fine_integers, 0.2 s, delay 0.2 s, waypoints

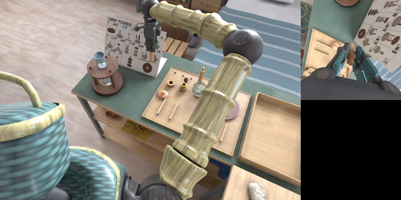R 850 -180 294, 0 0 -100, 97 -25 0, 20. Camera 1 -215 1065, 54 3 -84, 3 -100 -2
85047,-17951,29439,-24856,-19181,68,2034

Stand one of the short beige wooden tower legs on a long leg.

83661,-9188,34393,-24235,-19856,88,50
